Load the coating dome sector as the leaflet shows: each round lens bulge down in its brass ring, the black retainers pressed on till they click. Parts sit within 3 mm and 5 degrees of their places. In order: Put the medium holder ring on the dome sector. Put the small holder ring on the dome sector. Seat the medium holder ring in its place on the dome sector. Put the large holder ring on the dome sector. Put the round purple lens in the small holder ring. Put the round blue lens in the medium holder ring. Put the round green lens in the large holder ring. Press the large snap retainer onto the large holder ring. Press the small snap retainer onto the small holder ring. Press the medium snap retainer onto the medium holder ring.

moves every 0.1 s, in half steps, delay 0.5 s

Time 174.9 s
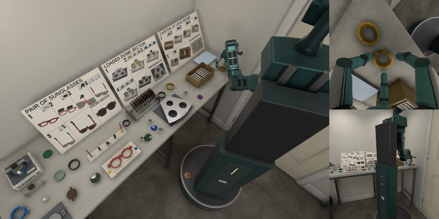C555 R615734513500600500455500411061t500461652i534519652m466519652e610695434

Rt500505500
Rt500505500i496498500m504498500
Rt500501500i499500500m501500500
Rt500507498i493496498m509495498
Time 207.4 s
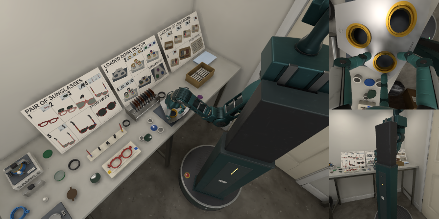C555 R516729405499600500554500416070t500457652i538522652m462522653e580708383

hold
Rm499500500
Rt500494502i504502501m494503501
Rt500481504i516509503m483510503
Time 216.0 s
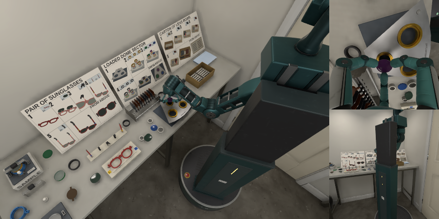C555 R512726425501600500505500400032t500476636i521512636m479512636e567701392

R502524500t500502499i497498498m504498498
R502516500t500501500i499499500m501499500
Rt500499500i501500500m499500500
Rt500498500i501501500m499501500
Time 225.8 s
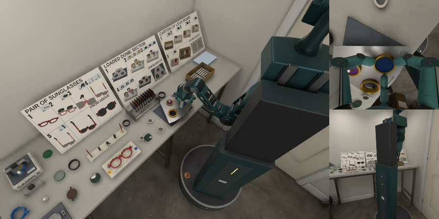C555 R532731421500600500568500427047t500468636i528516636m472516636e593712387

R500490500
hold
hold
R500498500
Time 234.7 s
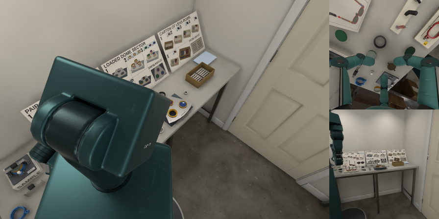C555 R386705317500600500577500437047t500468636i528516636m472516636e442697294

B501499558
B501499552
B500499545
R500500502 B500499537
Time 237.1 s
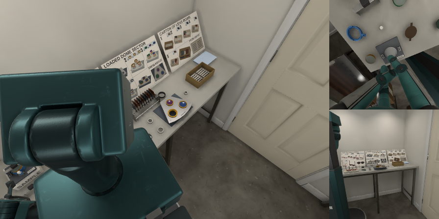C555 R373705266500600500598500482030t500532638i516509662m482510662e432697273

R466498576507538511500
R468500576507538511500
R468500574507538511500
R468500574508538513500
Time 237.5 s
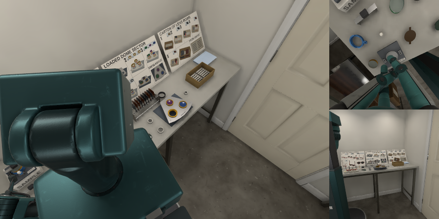C555 R370705273498600502596503471031t500535635i516509662m484509662e431697274

R468498572508536515500
R470500574508536517500
R470500574506536517500
R470500574506536519500
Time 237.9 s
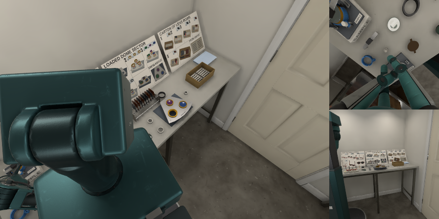C555 R363705289492599507584511447031t500535635i516509662m484509662e429696278

R468500576504536520500
R466502576504536520500
R464506578504536520500
R465514580504534522500
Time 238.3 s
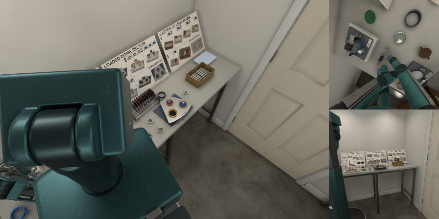C555 R356705304485598515566521428031t500535635i516509662m484509662e427695282

R465524582503534524500
R466542578500532522500
R470566572500530522500
R476580555502526520500
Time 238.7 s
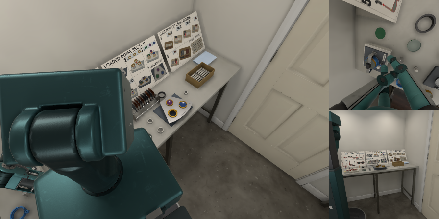C555 R349705320477595522542531415031t500535635i516509662m484509662e424693286

R487578532504518516500
R495560511503510510500
R500532500
hold
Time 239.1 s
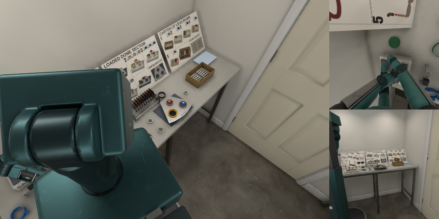C555 R341711337469590530516536408031t500535635i516509662m484509662e422691291

hold
hold
R498510502
R494518505
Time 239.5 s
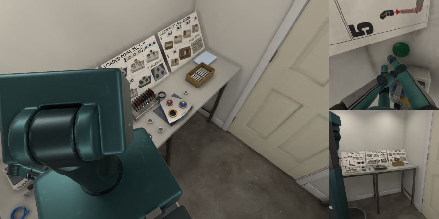C555 R338725343464587535502538408031t500535635i516509662m484509662e423692292

R493522507
R493522509
R491522509500498500500
R491522509
R491520509
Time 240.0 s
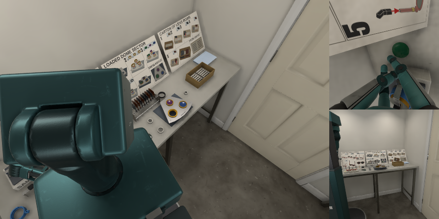C555 R338726343464586535502538408031t500535635i516509662m484509662e423692292

R495520507
R496512504
R500504500
R513502491
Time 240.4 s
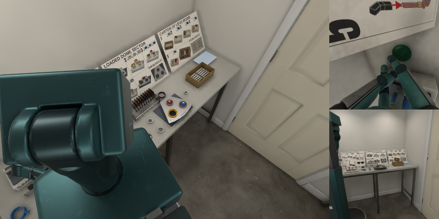C555 R337731344464587535502538408031t500535635i516509662m484509662e422691293

R528502481
R540500475
R541500473i503502501
R541500471
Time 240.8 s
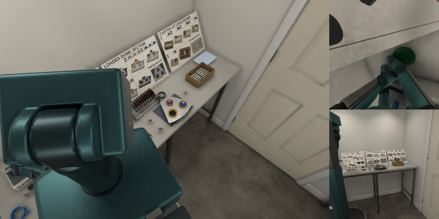C555 R335735346464587535503538408030t500535635i514508661m484509662e421690294

R539502472
R537502474
R534500476
R526486481
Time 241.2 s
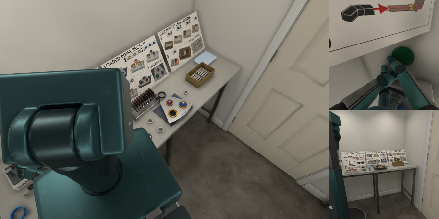C555 R340735343464587535503538408029t500535635i514508661m484509662e426693292

R518470484
R515458486
R513460487i499500500
R507474491
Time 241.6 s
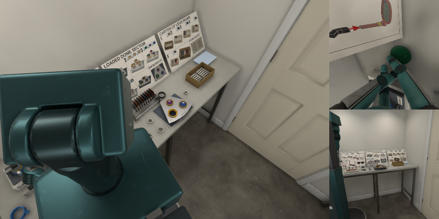C555 R348735337464586535503538408030t500535635i514508661m484509662e434698288

hold
hold
R500500500
hold
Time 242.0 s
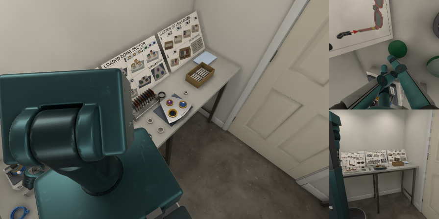C555 R353729333464586535503538408031t500535635i516509662m484509662e438700287

R502496500
R504480498
R507466493
R514462484
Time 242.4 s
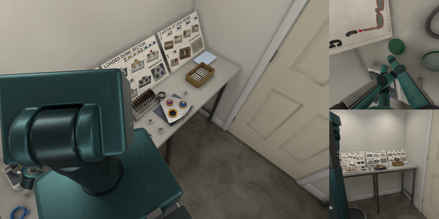C555 R354726332464587535503538408031t500535635i516509662m484509662e438700286

R520470480
R517484486
hold
hold
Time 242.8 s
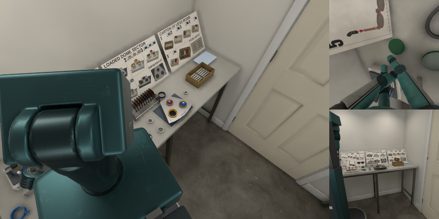C555 R354725332464587535503538408031t500535635i515509662m484509662e438700286

hold
hold
hold
Rt500493506i504502501m496502501
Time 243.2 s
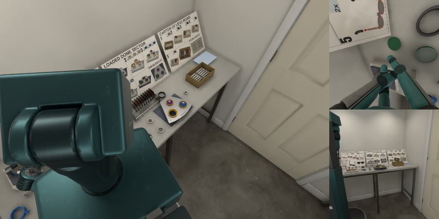C555 R357718329464586535503538408031t500535635i515509662m484509662e439700285

Rt500466521i520511501m481511501
Rt500434527i540523498m460523498
Rt500410516i549528491m454526493
Rt500420499i541524489m459523489
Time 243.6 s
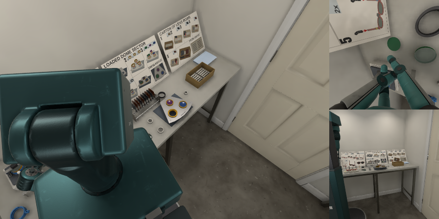C555 R357719329464587535503538408031t500535635i515509662m484509662e439700285

hold
Rt500474491
hold
Rt500495497i501500499m499500499
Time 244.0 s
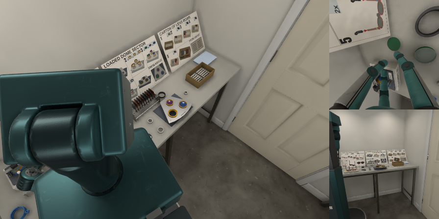C555 R357719329464587535503538408055t500487660i541524663m459524663e439700285

R500492498t500505499i495497500m505497500
R500482498t500512500i490494500m510494500
R500466500t500513500i490494500m510494500
R500454500i491495500m510494500
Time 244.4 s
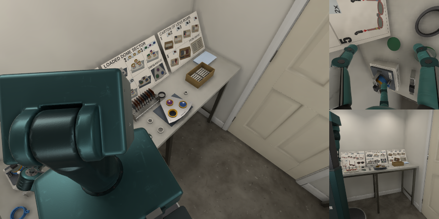C555 R357719329464587535503538408148t500420654i572542653m428542653e439700285

R500444500t500505500i491495500m510494500
R500438500t500504500i491495500m510494500
R500436502500498498500t500505500i491495500m510494500
R500434502499494494500t500506500i491495500m510494500
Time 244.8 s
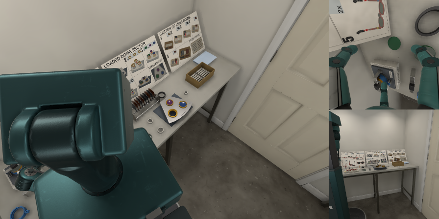C555 R357716328464587535503538408133t500426653i565538653m435538653e439700285

R502434504497490488500t500508500i491495500m510494500
R505434509494486485500t500508500i490494500m510494500
R510464515494484483500t500509500i490494499m510494495
R514510517494484483500t500508500i490494494m510494490
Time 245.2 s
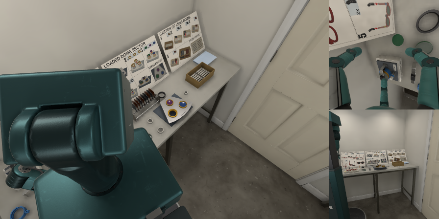C555 R358705328464587535503538408110t500434653i554531653m447531653e434698286

R511544513494484483500t500508500i489494489m506497493
R507554507492482483500t500510497i495497493m504498493
R500556504492480483500t500512492i497498494
R498554502492480485500t500511489
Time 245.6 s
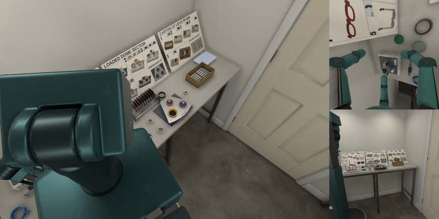C555 R358691330469590530513535407086t500443653i543525653m459524652e425694288

R498554502492480485500t500503502i496497497m504498499
R500552500492480485500t500500501i500500499m500500501
R500552500492480485500t500502498m501500500
R500554502492480487500t500504497i497499499m502499499
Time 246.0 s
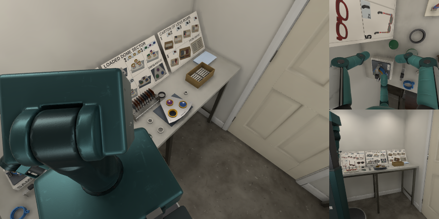C555 R361700332477595522529528408062t500455651i532519644m468518643e426694291

R498556502491478487500t500501497i501500501m499501500
R498560502491478487500t500500498i501501500
R498560500491480489500
R500562500491482491500t500500498
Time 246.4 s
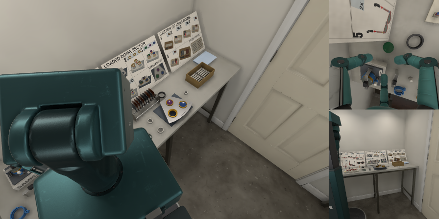C555 R360711332486598514545519412055t500461647i530517641m470517641e429695293

R500554502493486493500
R500544502495490494500
R500526500496494496500
hold
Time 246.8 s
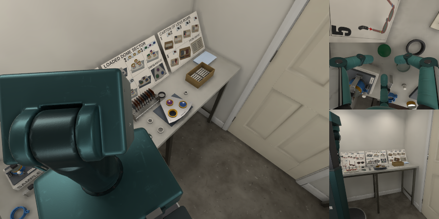C555 R360723332495600506559508419054t500464643i531518641m470518641e430695295

R500502500
hold
R500500500
R499506506
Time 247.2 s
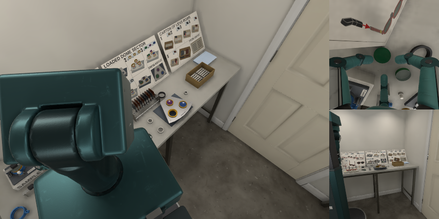C555 R360734332500600501566501425055t500464641i531518641m469518641e431696296

R496518515
R496530515
R497534508t500501499i499499499m500500499
R498528502t500502499i498499499m502499499
R500516500t500504498i494497498m505497498
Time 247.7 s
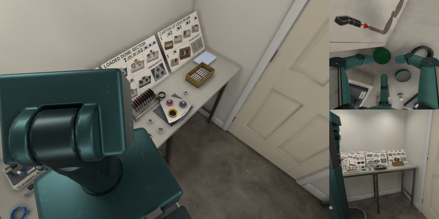C555 R360734332500600500567500426055t500464641i531518641m469518641e431696296

R500506500t500503497i499499499m501499499
R500506500t500501500i498499499m502499499
Rt500503500i496498498m504498498
Rt500503499i495497497m505497498
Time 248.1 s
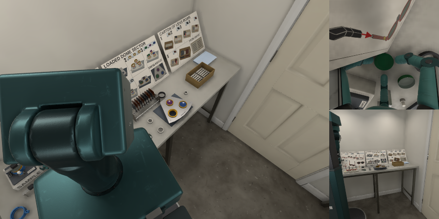C555 R360740334500600500567500425055t500464641i531518641m469518641e431695297

Rm504498498
Rt500502496i497498496m503498496
Rt500502497
hold
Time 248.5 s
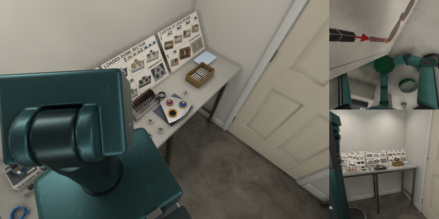C555 R360742334500600500567500426048t500468639i528516639m472516639e432696297

Rt500501500m502499499
Ri497498499
hold
hold
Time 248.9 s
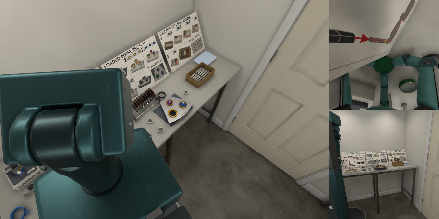C555 R360742334500600500567500425043t500469638i526515637m475515637e432696297

R500492500
R500480500
R500466500
R500456500
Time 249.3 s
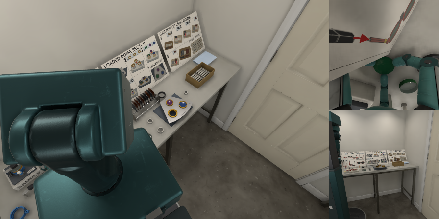C555 R360742334500600500567500425043t500469637i526515636m475515636e432696297

R500448500
R502442502
R504438504
R509434505
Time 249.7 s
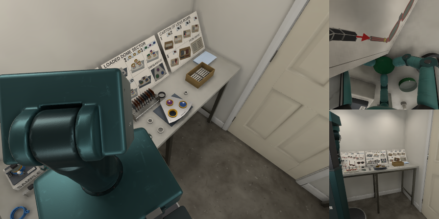C555 R360741334500600500567500425043t500469637i526515636m475515636e431696297

R517430506500504500500
R525430511
R538432518500506500500
R551436523500510498500
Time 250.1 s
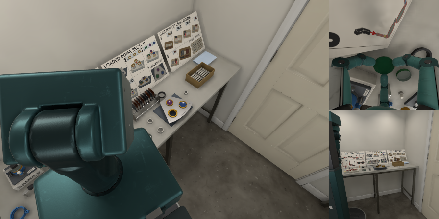C555 R360730334500600500567500425043t500469637i526515636m475515636e429694298

R566446529500514498500
R578458536500516498500
R591474542500520498500
R600486545500522498500
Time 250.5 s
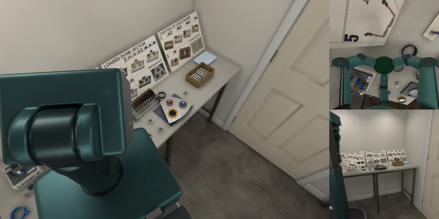C555 R363716336499600500565501424043t500469637i526515636m475515636e427693300

R604494547500524498500
R606498547500526498500
R606500547500528498500i497498498m501500499
R604502547500530500500i497498498m501500499
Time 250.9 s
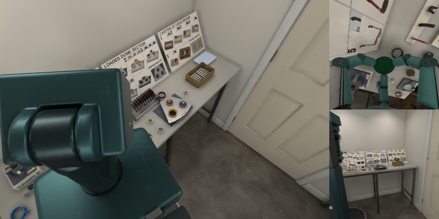C555 R375705341499600501559501419043t500469637i526515636m475515636e429692304

R606502549500532500500i497498498m501500499
R606500549502532500500
R606500549502532498500m502500500
R606500547502532500500
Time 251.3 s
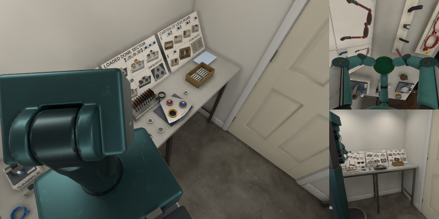C555 R397703351500600500544501410043t500469637i526515636m475515636e438695307

R604500547500534500500
R606500547498534500500
R606500549498534498500
R606500549500532498500
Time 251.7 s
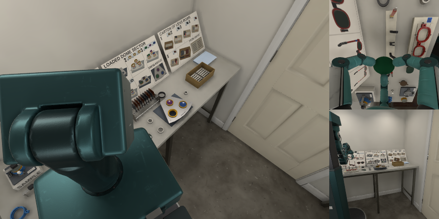C555 R418703361499600501523501403043t500469637i526515636m474515636e447698311

R606500549500530500500
R606500549500530500500
R606498549502528498500
R606500547502528498500
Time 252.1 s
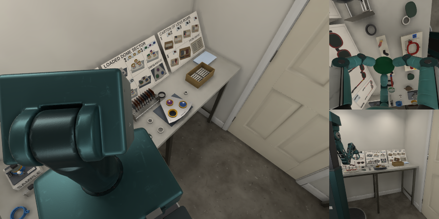C555 R440703370498600500499500400043t500470637i526515636m475515636e456698315

R604498547502526498500
R604500547500524498500
R604502547500522498500
R606508549502520498500
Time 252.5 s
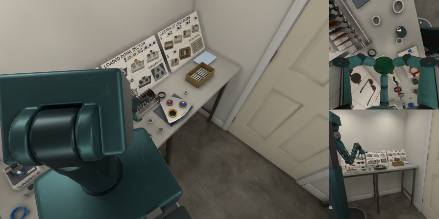C555 R462703380498600500477499403043t500470637i526515636m475515636e464696321

R602520547502516498500t500502499i497498499m502500499
R598536545502514498500i497498499m502500499
R583558539500512498500i497498499m502500499
R564578531502508498500m502500499
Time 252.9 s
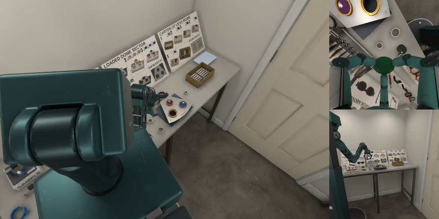C555 R484703390498600500460499408043t500470637i526515636m474515636e473692328

R540584520502504498500m502500499
R519574508
R504550504
R498522500
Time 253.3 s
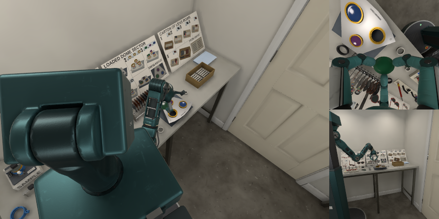C555 R505707400499600500448499414043t500470637i526515636m474515636e483687333

hold
R498500500
hold
R500506500
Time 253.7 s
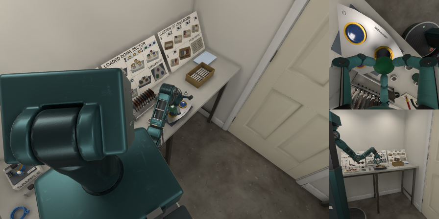C555 R515723404499600499445499417043t500470636i526515636m474515636e486688331

R502512500
R504516500
R504518502
R502518502
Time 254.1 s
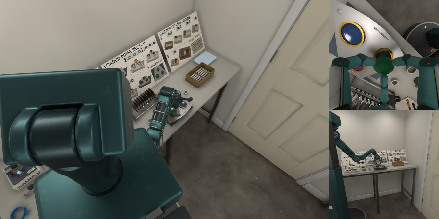C555 R515725404500600500445500416043t500470636i526515636m474515636e485689330

R500518500t500501499m502500499
R500514500t500501500i499499500m501500500
Rt500499500i501500500m499500500
hold
